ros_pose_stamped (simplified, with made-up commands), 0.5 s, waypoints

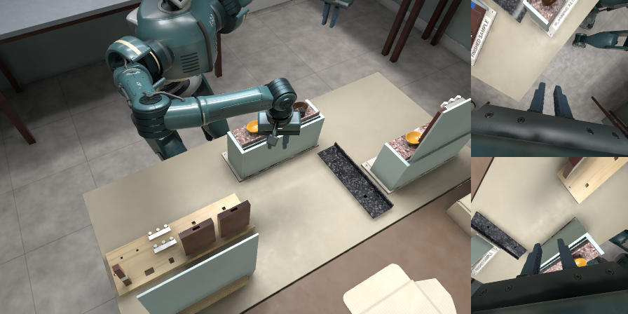R 497 -116 260, 1 9 -100, -83 -56 -6, 32. L 398 342 380, 0 -1 -100, -100 0 0, 18. Base. Camera 764 -686 1039, -35 48 -81, 81 59 0
right_pose: {position: {x: 0.4968, y: -0.1162, z: 0.2603}, orientation: {x: -0.882, y: 0.468, z: 0.014, w: 0.041}}
right_gripper: {position: 0.0318}
left_pose: {position: {x: 0.3978, y: 0.3423, z: 0.3803}, orientation: {x: 0.708, y: -0.707, z: 0.001, w: 0.003}}
left_gripper: {position: 0.0181}
base: {forward: 0.0000, left: 0.0000, turn_left: 0.000}

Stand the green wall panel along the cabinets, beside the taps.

right_pose: {position: {x: 0.5189, y: -0.3132, z: 0.2816}, orientation: {x: -0.741, y: 0.668, z: 0.031, w: 0.067}}
left_pose: {position: {x: 0.3977, y: 0.3421, z: 0.3805}, orientation: {x: 0.708, y: -0.707, z: 0.001, w: 0.003}}
